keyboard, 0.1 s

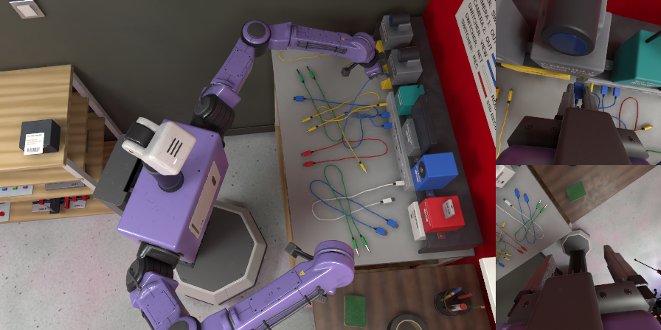R 111 1091 124, 0 100 0, -31 0 -95, 94. L 389 1374 856, 52 85 4, 8 0 -100, 19. Base. Camera 1528, -6 93 36, 100 7 0

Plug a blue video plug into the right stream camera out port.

L> d3 r1 x19
